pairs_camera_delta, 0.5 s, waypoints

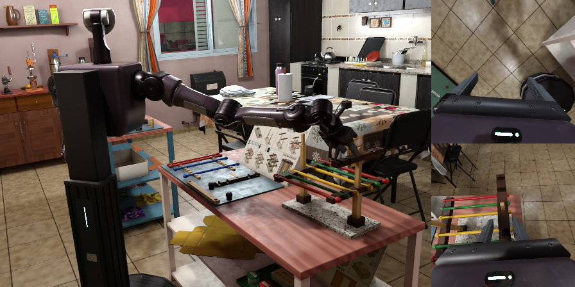R 448 26 1368, 60 59 55, 55 20 -81, 42. L -728 98 2207, 2 91 41, 94 13 -32, 110. Base. Camera 725, -5 -96 -27

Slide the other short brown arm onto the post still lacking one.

R: position x=+3 y=-34 z=+31 rotation rx=-5.0 ry=+3.4 rz=+1.3 | L: position x=+0 y=+0 z=+0 rotation rx=+0.0 ry=+0.0 rz=-0.1
